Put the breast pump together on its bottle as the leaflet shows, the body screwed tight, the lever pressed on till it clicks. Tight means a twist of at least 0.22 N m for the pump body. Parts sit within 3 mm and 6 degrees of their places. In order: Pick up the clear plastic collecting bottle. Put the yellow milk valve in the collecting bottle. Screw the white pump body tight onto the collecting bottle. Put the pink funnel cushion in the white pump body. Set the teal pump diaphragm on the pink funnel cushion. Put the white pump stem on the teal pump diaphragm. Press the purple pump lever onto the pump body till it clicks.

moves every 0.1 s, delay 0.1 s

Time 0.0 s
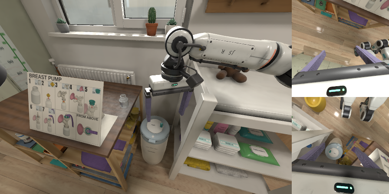C538 R517578321500600500403500477128e590522307 L360566263500600500597500523128e432510282 E487538

hold
R500498500 L500498500
R500494500e500494500 L500493500e500494500
R500487500e500487500 L500487500e500487500
R500481500e500482500 L500482500e500482500
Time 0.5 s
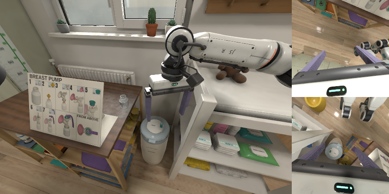C538 R517578321500600500403500477128e590522307 L360566263500600500597500523128e432511282 E487538

R500477500e500479500 L500478500e500479499
R500476500e499478500 L500476500e500478499
R500479500e500480500 L500478500e500479500
R500481500e500480500 L500480500e500480500
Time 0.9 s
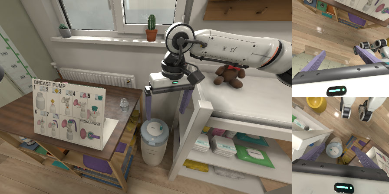C538 R517576321500600500403500477128e590521307 L360564263500600500597500523128e432509282 E487538

R500481500e500480500 L500481500e500481500
R500480500e500480500 L500480500e500481500
R500481500e500481500 L500481500e500481500
R500481500e500482500 L500482500e500481500
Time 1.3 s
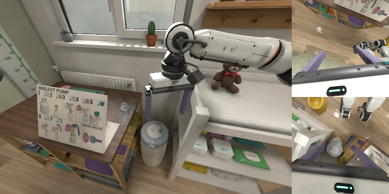C538 R517576321500600500403500477128e590522306 L360564263500600500597500523128e432510282 E487538

R500482500e500482500 L500483500e500481500
R500482500e500481500 L500482500e500481500
R500481500e500481500 L500481500e500481500
R500481500e500481500 L500480500e500481500
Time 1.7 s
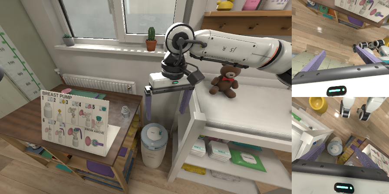C538 R517576321500600500403500477128e590522306 L360565263500600500597500523128e432510282 E487538

R500481500e500481500 L500480500e500481500
R500482500e500481500 L500482500e500482500
R500484500e500483500 L500484500e500483501
R500489500e500485501 L500489500e500485501
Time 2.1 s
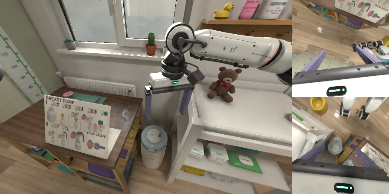C538 R517577321500600500403500477128e590521307 L360565263500600500597500523128e432510282 E487538

R500495500 L500495500
hold
hold
hold
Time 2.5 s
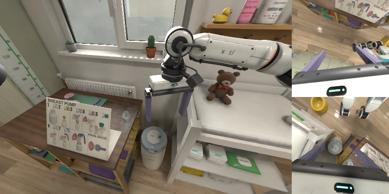C538 R517578321500600500403500477128e590521307 L360566263500600500597500523128e432510282 E487538

hold
R499501496496502502494
R497502492490504504489
R495503486483508507500
R491502482477511510483
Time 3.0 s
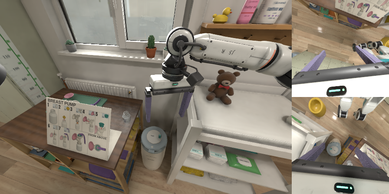C538 R516578319497600493402495480128e590523307 L360566263500600500597500523128e432510282 E487538

R487498484474515512500
R484494489473519513495
R482491496474522513500
R481488503475524511494e509514496
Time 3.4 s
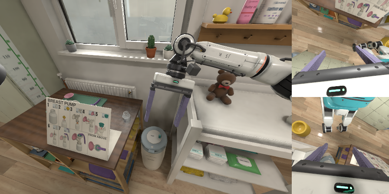C538 R510577313470585457405474514106e595533306 L360566263500600500597500523128e432510282 E487538

R480487511476525510500e508512496
R480487517478526508495
R481489523479528506500
R482491528479528504500
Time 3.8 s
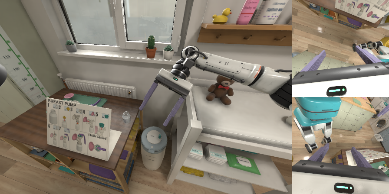C538 R501572318440561448423475559095e598539304 L360567263500600500597500523128e432510282 E487538

R482493532479528502500
R483496534480528501500
R484499536480528500500
R484502538480528500500e502501499
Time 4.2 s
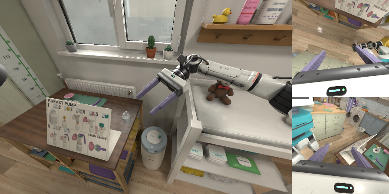C538 R493570333419544462457498590095e599543303 L360567263500600500597500523128e432510282 E487538

R483505539480527500500
R484507540480526499500
R483510539481526499500
R483513539482527500500
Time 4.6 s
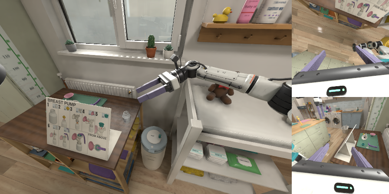C538 R487571348409537482491525596095e598542304 L361566263500600500597500523128e432510282 E487538

R482516538483526500500
R481519538484526501500
R479521537486526502500
R478525534488525502500
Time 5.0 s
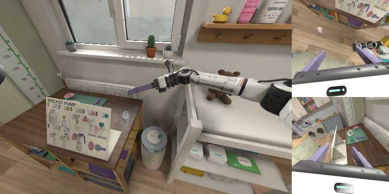C538 R478579368407535513531553579095e592544307 L360566263500600500597500523128e432510282 E487538

R477530530492525501500
R476534527496524500500
R476539522501522499500
R478543517505520497500
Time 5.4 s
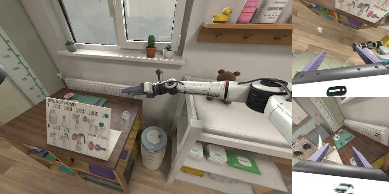C538 R469591380415536538553562558095e584544311 L360566263500600500597500523128e432510282 E487538

R482546509510517492500e454499510
R487547504514514487500e451502507
R493547499517511483500e453507503
R497543495519508480500e459517499
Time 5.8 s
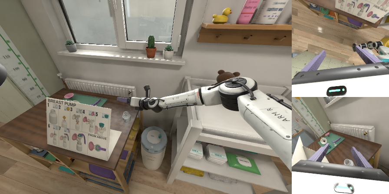C538 R461611385432537563572549549095e564546315 L360566263500600500597500523128e432510282 E487538

R500536493518505478500e469522496
R502530492515504479500e478524494
R502520494511502485500e486519495
R501511496507501490500e493511496
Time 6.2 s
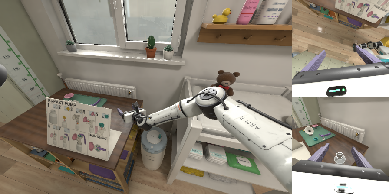C538 R462628383450537579586511549095e551555314 L360566263500600500597500523128e432510282 E487538

Re495504499
R500501499
hold
hold
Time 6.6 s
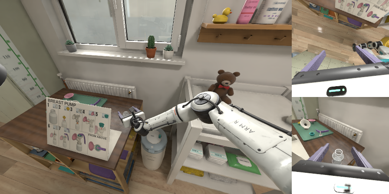C538 R462630382454536582587500549095e548558313 L360566263500600500597500523128e432510282 E487538

hold
R499504500
R498509501e500513496
R497516503e499521493
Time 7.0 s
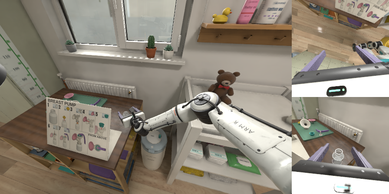C538 R461632382454536581587500549095e548560312 L360566263500600500597500523128e432510282 E487538

R497522505e493523491
R495526505
R496527506
R496526505
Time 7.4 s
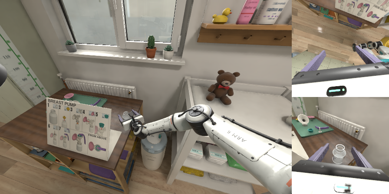C538 R460642385454536581587500549095e545568309 L360566263500600500597500523128e432510282 E487538

R496523505
R497517503
R499511502
R500505501
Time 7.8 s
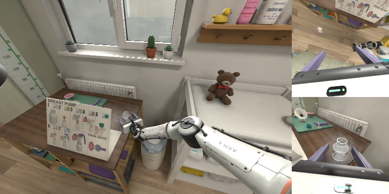C538 R458651386454536581587500549095e538577303 L360566263500600500597500523128e432510282 E487538

hold
hold
R500500500500500499460
R500500500500500499460
R499500500500500500460
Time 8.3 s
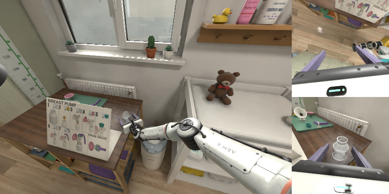C538 R459652387454536581587500549095e537578302 L360566263500600500597500523128e432510282 E487538

R500500500500500500460
R500500500500500500460
R500500500500500500490
R500500500500500500490
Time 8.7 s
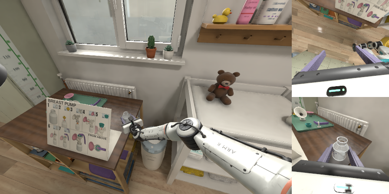C538 R458652387454536581587500549059e537578302 L360566263500600500597500523128e432510282 E487538

R500500500500500500490
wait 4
R500494500
R501486499
R505474496500501500500
R509465492500502500500e523471520
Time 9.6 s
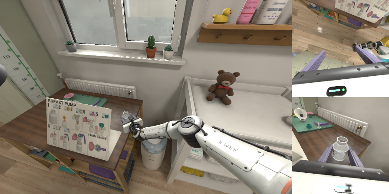C538 R458649386454536581587500549059e539576304 L360566263500600500597500523128e432510282 E487538

R511462487500502500500e523468519
R513463482500502500500
R514468474
R513473465500499500500
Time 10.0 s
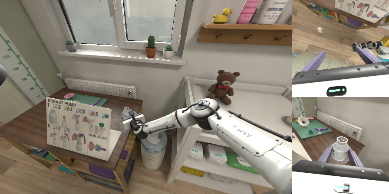C538 R464631379457536583589500546059e553560313 L360566263500600500597500523128e432510282 E487538

R513478455501497501500
R514482448501496501500e523489502
R515485444500496500500
R514486444500496500500
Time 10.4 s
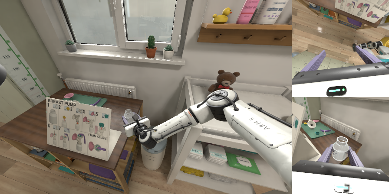C538 R470622358453536581586500550059e564554314 L360566263500600500597500523128e432510282 E487538

R511488444500495500500
R507489445500494500500e506501499
R499493448500492500500e498502500
R490497451500490499500
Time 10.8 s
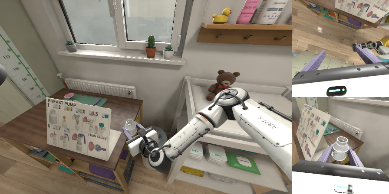C538 R475616333447537576582500557059e567554313 L360566263500600500597500523128e432510282 E487538

R479501453499487499500
R470505455498485499500
R461509458499482499500
R454512461499480499500e471501500
